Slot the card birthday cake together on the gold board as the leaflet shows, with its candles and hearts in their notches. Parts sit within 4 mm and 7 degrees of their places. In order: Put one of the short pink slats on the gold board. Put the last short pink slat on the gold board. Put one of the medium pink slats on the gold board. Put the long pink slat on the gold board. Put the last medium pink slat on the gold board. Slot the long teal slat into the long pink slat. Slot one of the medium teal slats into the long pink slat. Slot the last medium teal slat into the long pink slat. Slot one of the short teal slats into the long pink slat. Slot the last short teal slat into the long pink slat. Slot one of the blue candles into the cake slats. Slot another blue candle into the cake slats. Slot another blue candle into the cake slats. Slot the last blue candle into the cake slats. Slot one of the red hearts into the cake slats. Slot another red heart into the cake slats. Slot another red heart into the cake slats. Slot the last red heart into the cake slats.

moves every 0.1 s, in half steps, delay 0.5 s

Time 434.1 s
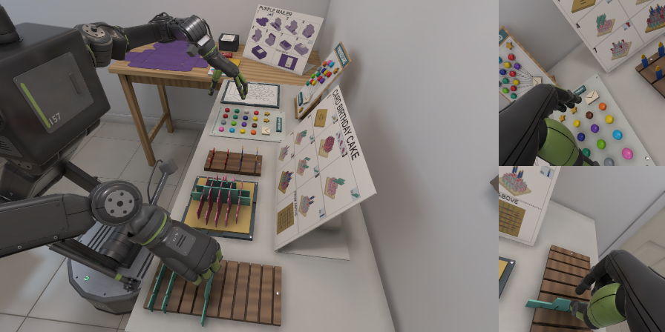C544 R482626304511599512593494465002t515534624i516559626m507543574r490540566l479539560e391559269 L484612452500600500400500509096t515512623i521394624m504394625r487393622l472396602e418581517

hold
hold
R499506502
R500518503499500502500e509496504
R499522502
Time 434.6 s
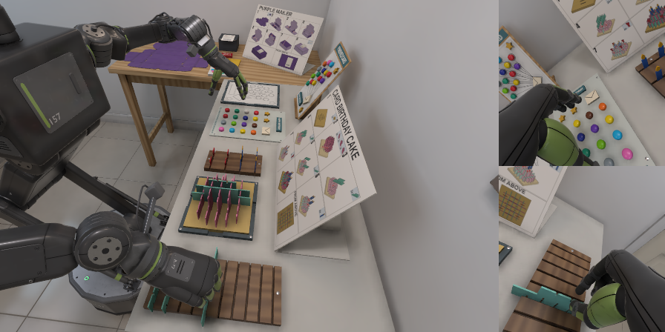C544 R482629297509599513598494479002t515534624i516559626m507543574r490540566l479539560e387562267 L484612452500600500400500509096t515512623i521394624m504394625r487393622l472396602e418581517

R499520502500500500500
R497514500
hold
hold
Rt500502500i501497500
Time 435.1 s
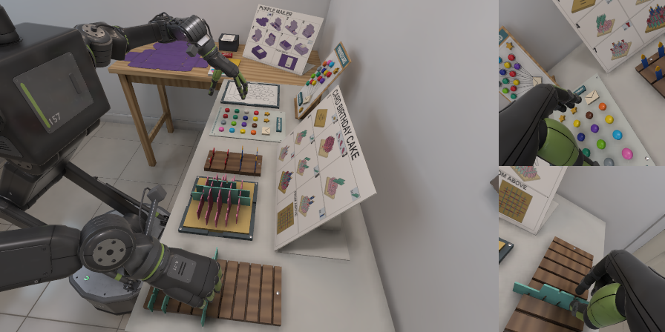C544 R482632298508599512598495479002t515534624i516559626m507543574r490540566l479539560e388562267 L484612452500600500400500509096t515512623i521394624m504394625r487393622l472396602e418581517

Rt500504500i501495500
Ri501494500
Rt499504500i500494500
Rt499504500
Rt500501500i500498499
Rt501504498i501495498l500500499
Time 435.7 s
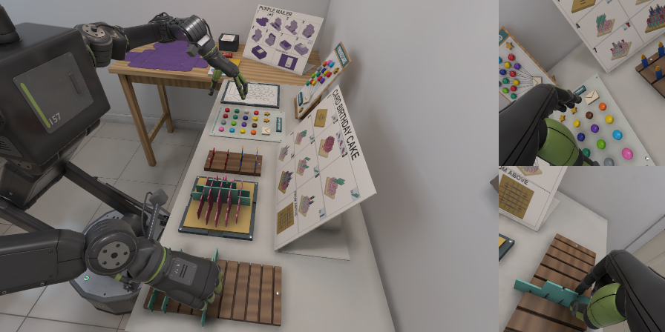C544 R482635298508599513598495479002t515534624i516559626m507543574r490540566l479539560e389563267 L484612452500600500400500509096t515512623i521394624m504394625r487393622l472396602e418581517

Rt501506497i501495498m500500497r500500497l500500497
hold
Rm500500497r500500497
R497488500t501506499i500497499m500500497r500500497l501501498
R500474500e495508496
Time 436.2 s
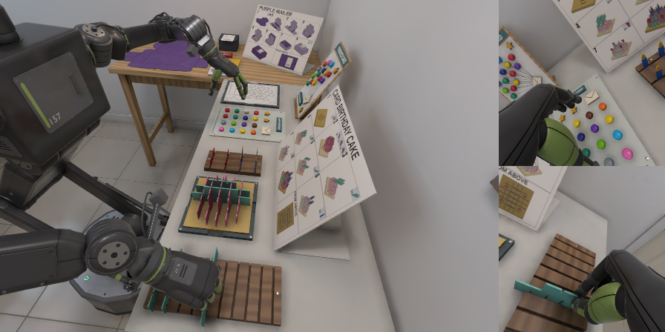C544 R482635298508599513598495479000t515538625i517552626m507543574r490540566l479539560e389563267 L484612452500600500400500509096t515512623i521394624m504394625r487393622l472396602e418581517

R501460506501506498500t501507498m500500497l500501498
R497458515500514500500t501507498r499501498l500501498
R498466530500524500500
R498474540501530498500
R498482543501534498500
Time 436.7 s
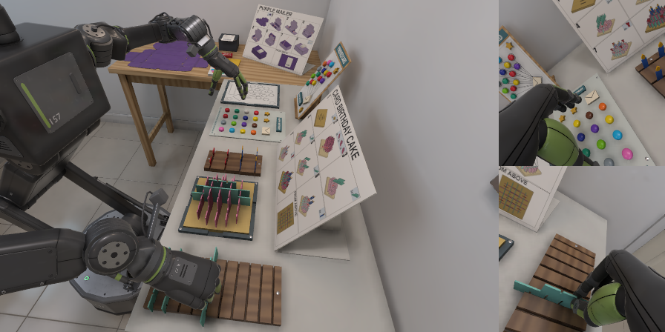C544 R483634298508599513598495479000t515537624i517550625m507544569r491540561l479539556e389562267 L484612452500600500400500509096t515512623i521394624m504394625r487393622l472396602e418581517

R497482545501536498500
R495482544501536498500
R495482544501534498500
R495482544501534498500
R495484544500536500500e551478542
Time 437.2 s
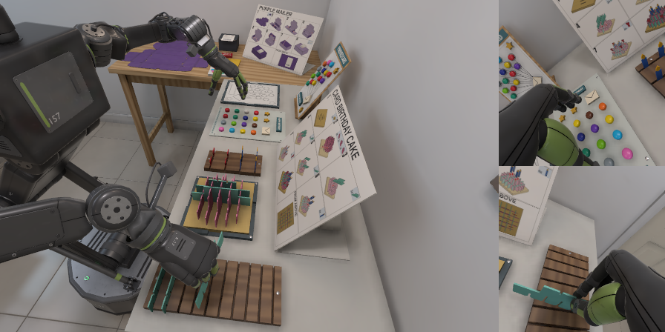C544 R482625303511599512593494463000t515537624i517550625m507543567r490541559l479541554e391561268 L484612452500600500400500509096t515512623i521394624m504394625r487393622l472396602e418580517

R495484544500536500500e552478548
R495484544501536498500
R497482545501536498500
R496482542502534501500e548480560
R496484542502534501500t502507498i500498499m500501499r500501500e542478558
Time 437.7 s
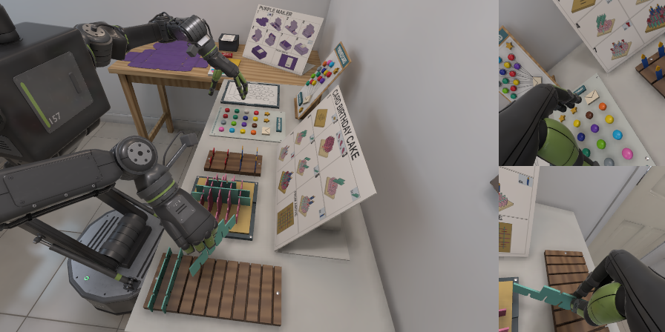C544 R482620316516598507573493432000t515537624i517550625m507543567r490541559l479541554e402558276 L484612452500600500400500509096t515512623i521394624m504394625r487393622l472396602e418580517

R496484542501536498500e539486558
R496484542501536498500
R495484541500534500500e534488562
R494484542500534500500e529478568
R496484542501536498500e525476571
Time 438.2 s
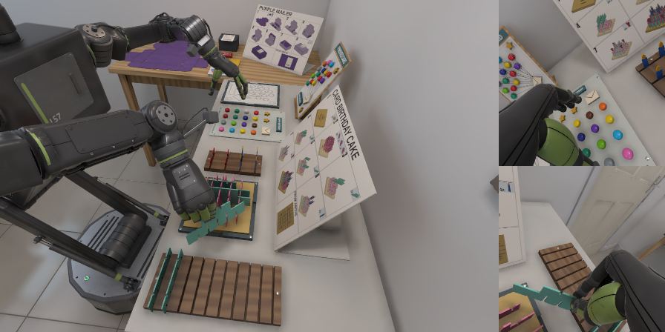C544 R482616328518598501546493411000t515537624i517550625m507544567r490541559l479541554e416552290 L484612452500600500400500509096t515512623i521394624m504394625r487393622l472396602e418581517

R496482542501536498500e522484568
R495482541500534500500
R494486538500532500500e518498560
R496490536501530498500e512492561
R495502526501522498500e510498547
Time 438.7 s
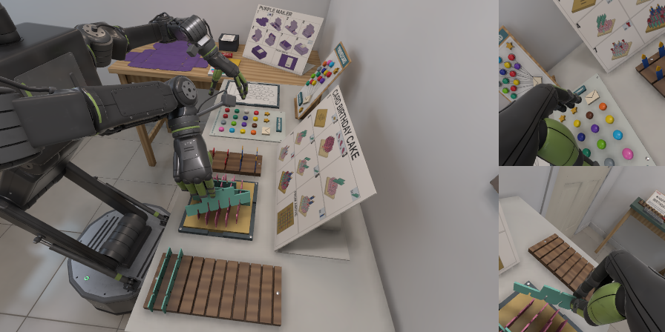C544 R481612338519598495517492402000t515537624i517550625m507544566r490542559l479541554e425548306 L484612452500600500400500509096t515512623i521394624m504394625r487393622l472396602e418581517

R498518513500512500500e508510526
R498518503502506501500
hold
hold
hold
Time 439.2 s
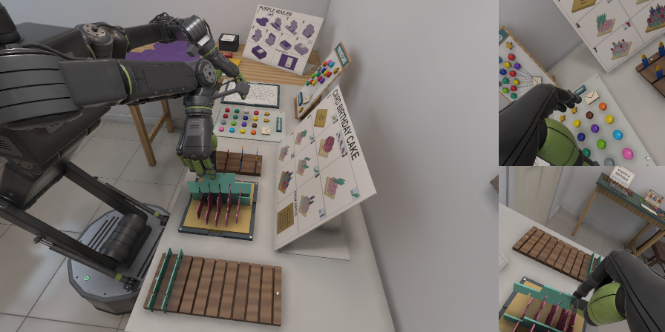C544 R481609350518598489483492402000t515537624i517550625m507544566r490542559l479541554e430545324 L484612452500600500400500509096t515512623i521394624m504394625r487393622l472396602e418581517

R498498493503502502500
R495500489508502506500
R497508490506502505500
R496516495
R497518498
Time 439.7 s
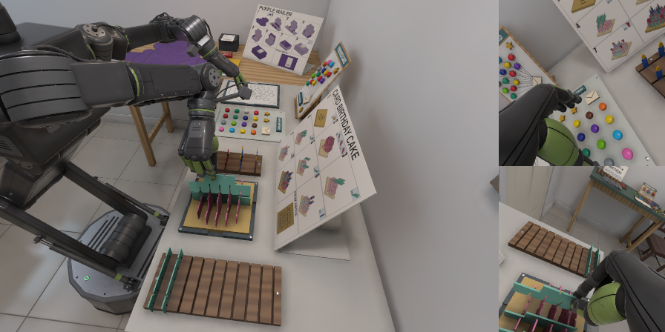C544 R481612351517598489478493403000t515537624i517550625m507544566r490542559l479541554e432547327 L484612452500600500400500509096t515512623i521394624m504394625r487393622l472396602e418581517

R497518500
R497524500
R498530499
R498530499
R497530498
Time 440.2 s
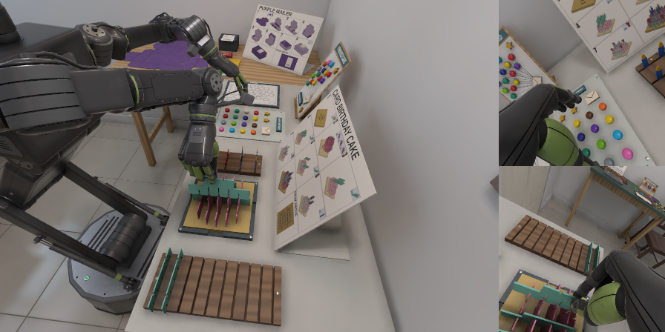C544 R480614350514599493477496403000t515537624i517550625m507544566r490542559l479541554e432548325 L484612452500600500400500509096t515512623i521394624m504394625r487393622l472396602e418581517

R497530498
R498528499
R498522499
R498516499
R497514500
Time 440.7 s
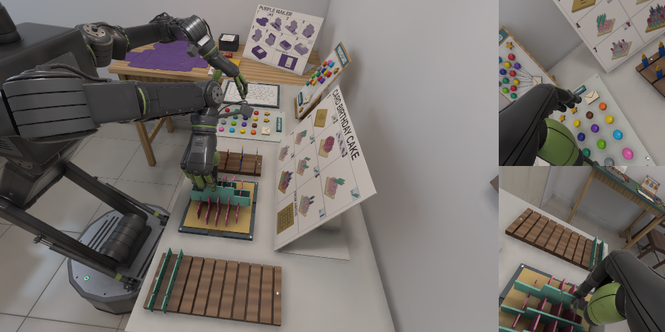C544 R481622350514599492477496403000t515537624i517550625m507544566r490542559l479541554e433552325 L484612452500600500400500509096t515512623i521394624m504394625r487393622l472396602e418581517

R496512499
R497506498
R498502499
hold
hold
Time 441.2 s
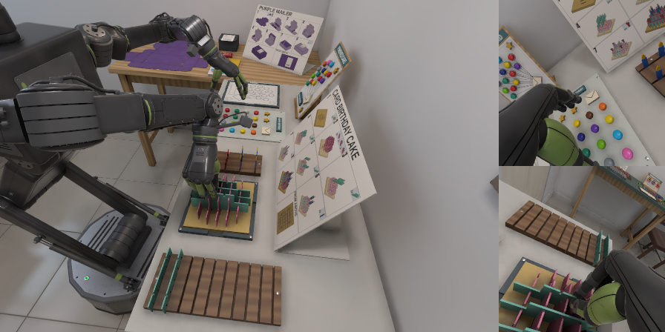C544 R481628350514599492477496403000t515537624i517550625m507544566r490542559l479541554e434556326 L484612452500600500400500509096t515512623i521394624m504394625r487393622l472396602e418581517

R498498499
hold
hold
hold
hold
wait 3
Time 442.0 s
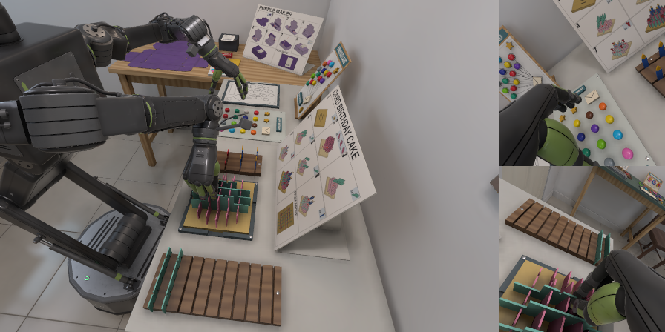C544 R481630350514599492477496403000t515537624i517550625m507544566r490542559l479541554e434557326 L484612452500600500400500509096t515512623i521394624m504394625r487393622l472396602e418581517

Rt501507498
Rt500503499i500499500
Rt500499500i500501500
Rt500497500i499502501
Rt500496500i499504501
Rt500493500i498514502m500500502r500500502l500500502
Rt500496500i499510500m500499505l500499504
Rt500501500i499505499m500500505
Rt500503500i500499499m500499505r500500502l501499503
Rt500503500m499500502l501499502
Rm499500502r500500502
Rr500500502l500500501
Rr500500502l500500501
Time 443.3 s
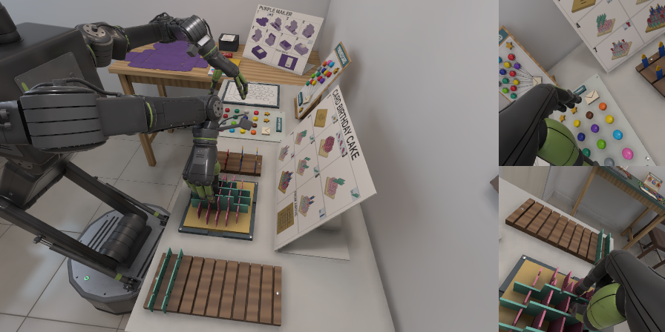C544 R481630350514599492477496403006t515531624i515560627m507544568r490542561l478540555e434557326 L484612452500600500400500509096t515512623i521394624m504394625r487393622l472396602e418581517

Rm500500501
R497486498r500499501 L497490498
R497470498r500499501 L497480498
R495466486500492500500 L498486499
R490474470500480500500 L498506499
R485486457500470497500 L497514498
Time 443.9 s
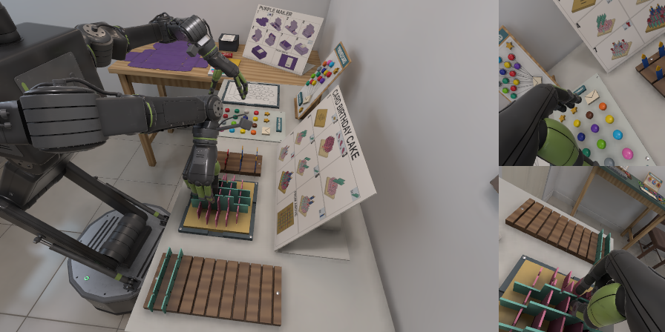C544 R481630350514599492477496403002t515534624i516559626m506544574r490541564l479539559e434557326 L484612452500600500400500509096t515512623i521394624m504394625r487393622l472396602e418581517

R482498450500464497500
R483504445498462499500
R483506445498462499500
R482508447498462499500
R482506447498462499500
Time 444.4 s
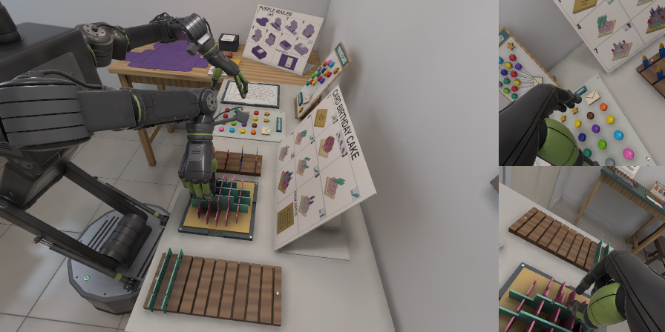C544 R479624346515599494487496401002t515534624i516559626m506544574r490540565l479539560e432553321 L484611452500600500400500509096t515512623i521394624m504394625r487393622l472396602e418580517

R482506447498462499500
R483506445500462500500
R483506445500464500500e445510430
R481506444498464499500e438524425
R480506446498464499500e433534426
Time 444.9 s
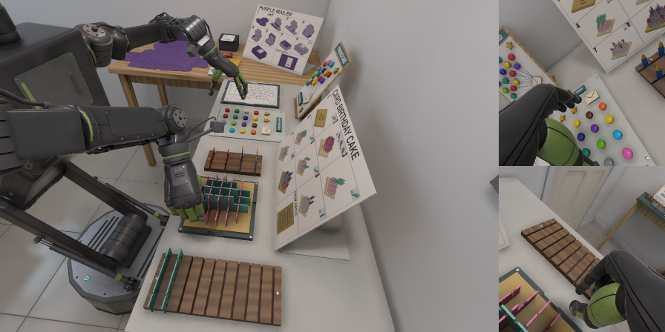C544 R475626332517599499523495403002t515534624i516559626m506544574r490540565l479539560e424548303 L484612452500600500400500509096t515512623i521394624m504394625r487393622l472396602e418581517

R481508444498462499500e423538426
R483508445498462499500e418544432
R481508444498464499500e414544442
R481506444498464499500e409544448
R481506444498462499500e411542459
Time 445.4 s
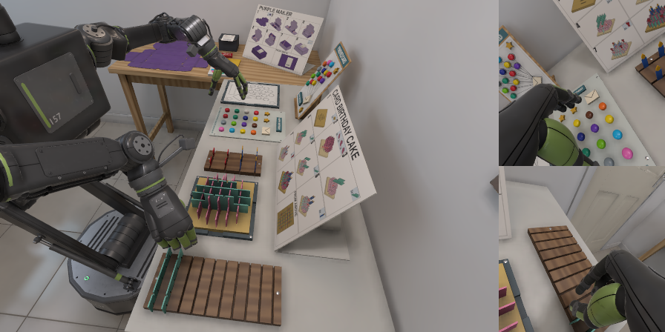C544 R470629318516599504556494417002t515534624i516559626m506544574r490540565l479539560e409550284 L484612452500600500400500509096t515512623i521394624m504394625r487393622l472396602e418581517

R483506445498462499500e415532470
R483508445497464500500e422532478
R482508447497464500500
R482508450497464500500
R487512461498472499500
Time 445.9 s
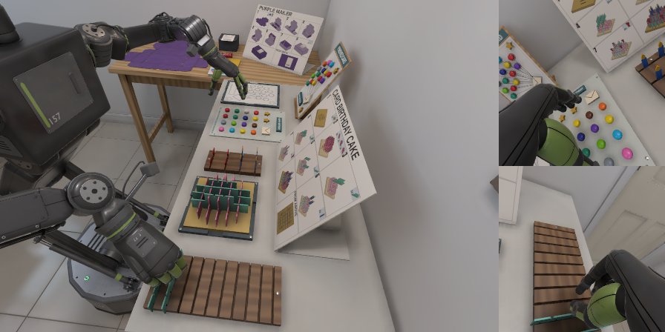C544 R466631305514599509579494439002t515534624i516559626m506544574r490540566l479539560e386561266 L484612452500600500400500509096t515512623i521394624m504394625r487393622l472396602e417580517

R491520476498482499500
R494518488
R498508496500498500500
hold
hold
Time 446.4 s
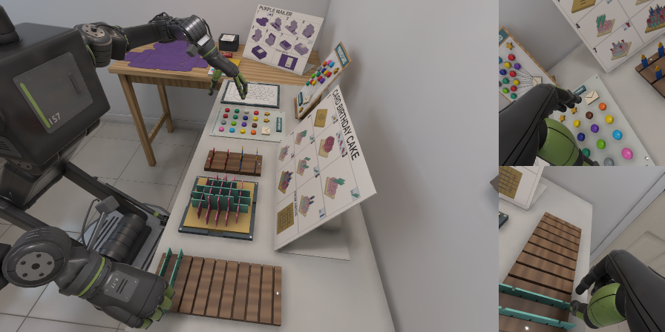C544 R461634290511599512596493473002t515534624i516559626m506544574r490540566l479539560e366569261 L483611452500600500400500509096t515512623i521394624m504394625r487393622l472396602e418581517

hold
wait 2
R500498503
hold
R499498502
hold
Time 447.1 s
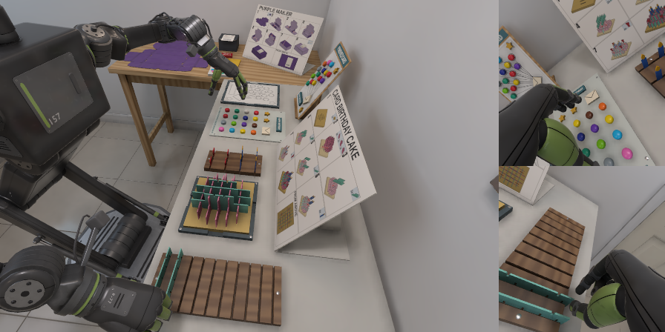C544 R460637288510599513597493478002t515534624i516559626m506544574r490540566l479539560e363570260 L483612452500600500400500509096t515512623i521394624m504394625r487393622l472396602e418581517

hold
R497508500
R498518503502498501500
R498520503
R499516502e501512498
R500510500
hold
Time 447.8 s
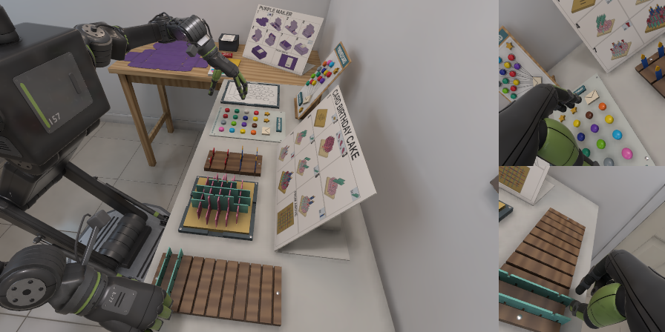C544 R460637288510599513597493478002t515534624i516559626m506544574r490540566l479539560e364570260 L483612452500600500400500509096t515512623i521394624m504394625r487393622l472396602e418581517

hold
Rt500505500i501494500
hold
Rt500505500i501493500
Rt500505500i501495499
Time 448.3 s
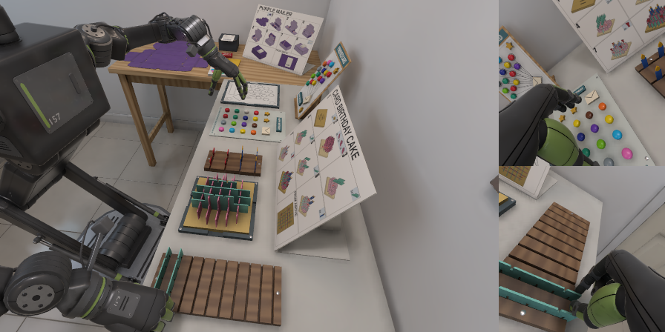C544 R460642288510599513598493479002t515534624i516559626m506544574r490540566l479539560e365572260 L484612452500600500400500509096t515512623i521394624m504394625r487393622l472396602e418581517

Rt500502500i500497499
R497498500t501505498i501494498m500500499r500500499l500500499
Rt501506497i501492497m500500497r500500497l501500497
Rt501508497i502491497
Rt500507498m500500497r500500497
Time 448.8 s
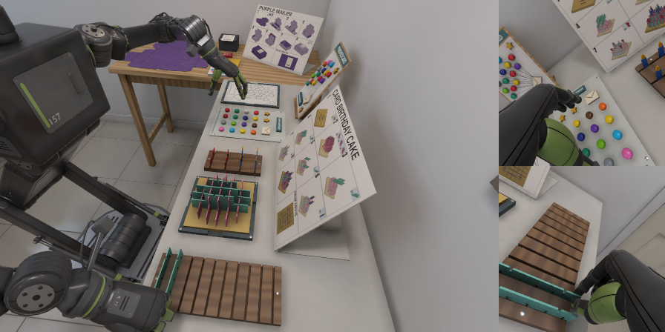C544 R460642288510599513598493479000t515539625i516554626m506544574r490540566l479539560e365572260 L484612452500600500400500509096t515512623i521394624m504394625r487393622l472396602e418581517

Ri501492498m500500497r500500497l500500497
Rm500500497
R499494502
R498482499t501507498m500500497r500501498l500501499
R498466499
R497446500
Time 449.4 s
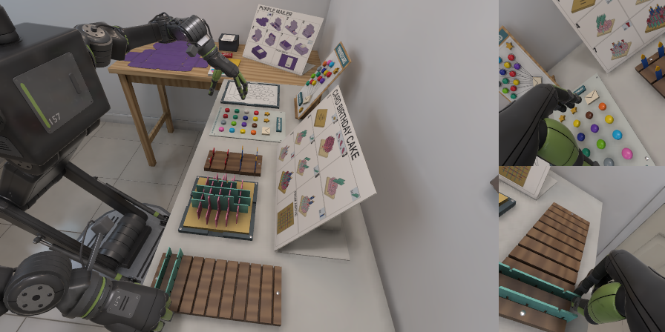C544 R460642288510599513598493479000t515540624i517553626m506544572r490540563l479539557e364572260 L484612452500600500400500509096t515512623i521394624m504394625r487393622l472396602e418581517

R499428504498502499500m500500499r499501499l500501499
R506418522500512497500
R512420544501524498500
R519442561502530501500
R521470570501534498500e575464516
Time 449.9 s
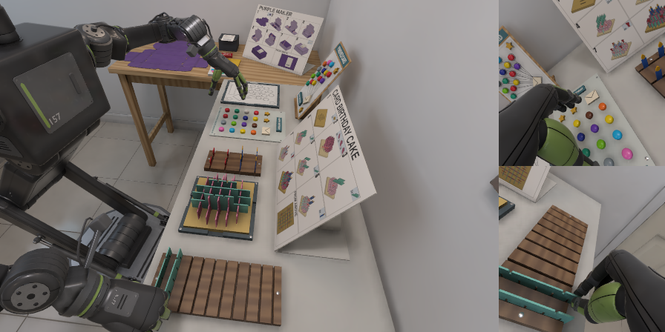C544 R460638288510599514598493479000t515539625i516552626m506544567r490541559l479540554e363571260 L484612452500600500400500509096t515512623i521394624m504394625r487393622l472396602e418581517

R521486573501538498500e588464522
R521490573501538498500
R520494574501538498500
R518494570501538498500
R515494571504538498500
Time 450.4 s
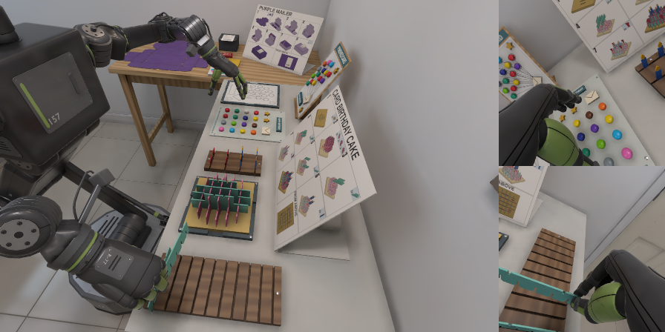C544 R462621294512598512594492468000t515539625i517552626m506544566r490542558l478541553e368567261 L483611452500600500400500509096t515512623i521394624m504394625r487393622l472396602e418581517

R511494573503538500500
R508494573501536498500
R507494572501536498500
R504494570503538500500e574488584
R501494570503538500500e565478590
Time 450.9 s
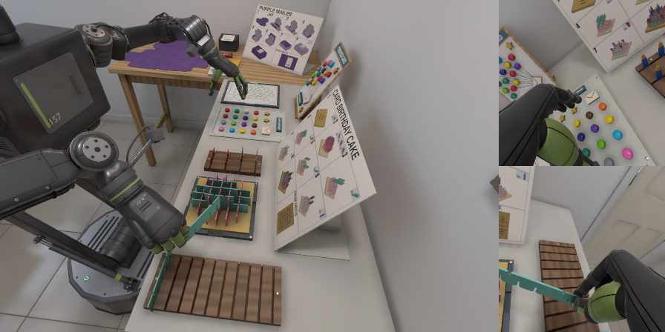C544 R469617315517598506575491434000t515539625i517552626m506544566r490542558l478541553e394559270 L484612452500600500400500509096t515512623i521394624m504394625r487393622l472396602e418581517

R500494572500536500500e557468599
R497494572500536500500e545464600
R494494570503538500500e537474599
R492494568503538500500e531488592
R489494569501536498500
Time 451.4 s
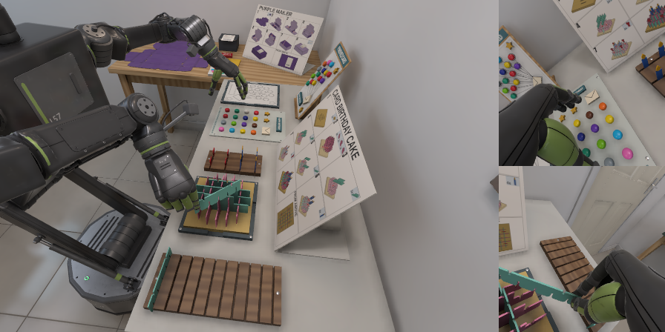C544 R472616334520598501547491412000t515539625i517552626m506544566r490542558l478541553e418555290 L484612452500600500400500509096t515512623i521394624m504394625r487393622l472396602e418581517

R490494567500536500500
R490502567502536501500e524534579
R491512563503534500500e518536573
R494534545501526498500e513538557
R494550528501516498500e512544541
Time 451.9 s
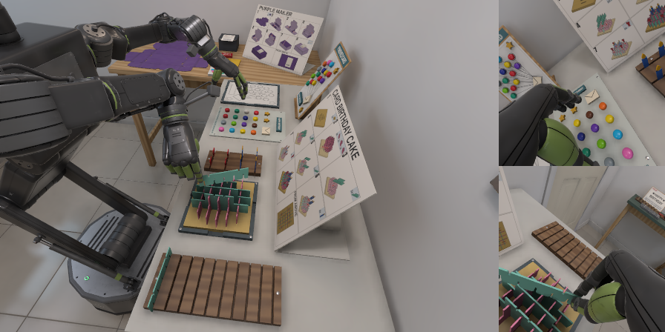C544 R472615354520598494513491401000t515539625i517552626m506544566r490542558l478541553e430549317 L484612452500600500400500509096t515512623i521394624m504394625r487393622l472396602e418581517

R495550511500506500500e510548520
R497538500500502500500e506540505
R498520499
hold
hold
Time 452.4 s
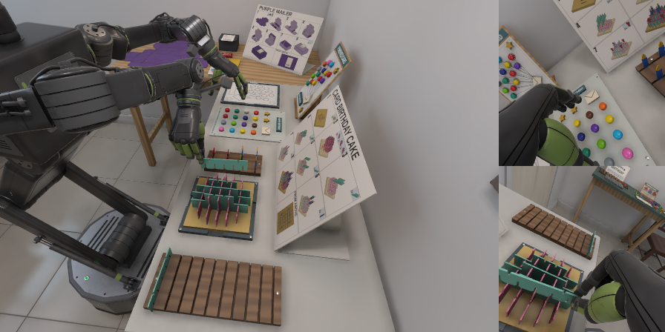C544 R471618371518598488481491402000t515539625i517552626m506544566r490542558l478541553e435556337 L484612452500600500400500509096t515512623i521394624m504394625r487393622l472396602e418581517

hold
hold
R498498496
R499498494501500498500
R499498492504500498500
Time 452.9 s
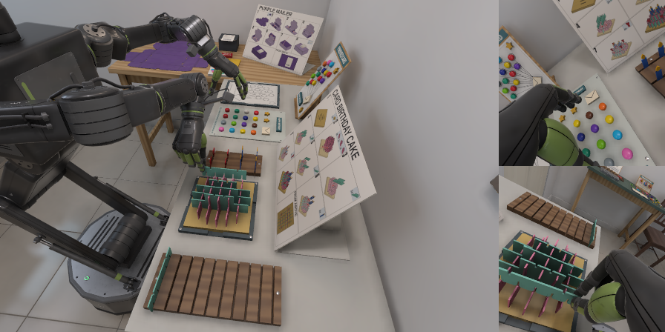C544 R470627373518598487478491403000t515539625i517552626m506544566r490542558l478541553e437564339 L484612452500600500400500509096t515512623i521394624m504394625r487393622l472396602e418581517

R498500489
R498500489504502498500e501510486
R499502492e501516488
R499508494e500514493
R498512499e502516501
R497514500
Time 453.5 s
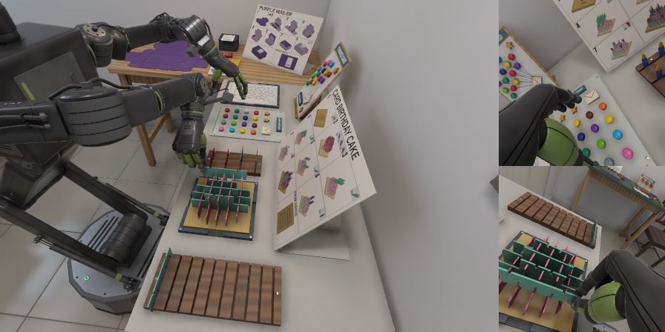C544 R471627372518598489478493403000t515539625i517552626m506544566r490542558l478541553e437564338 L484612452500600500400500509096t515512623i521394624m504394625r487393622l472396602e418581517

R498514499502500501500t502509497i501494498
R500514497
R498510496
hold
R498500499500500500500e500510500
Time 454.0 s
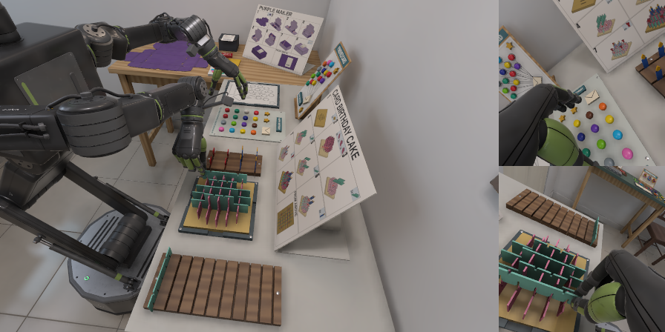C544 R471628370519598490477495403000t515539625i517552626m506544566r490542558l478541553e437567335 L484612452500600500400500509096t515512623i521394624m504394625r487393622l472396602e418581517

R498498499
hold
hold
hold
hold
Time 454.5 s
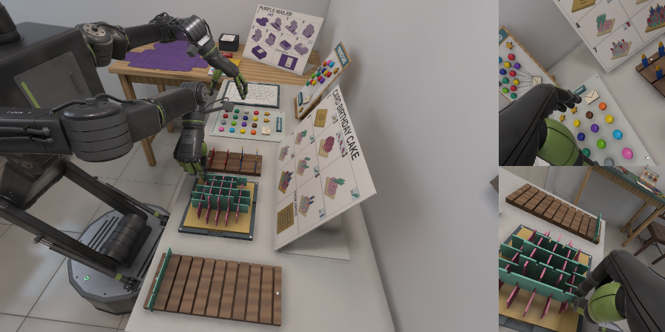C544 R471632370518598491477495403000t515539625i517551626m506544566r490542558l478541553e437569335 L484612452500600500400500509096t515512623i521394624m504394625r487393622l472396602e418580517

R497498498
hold
hold
R497498498
hold
hold
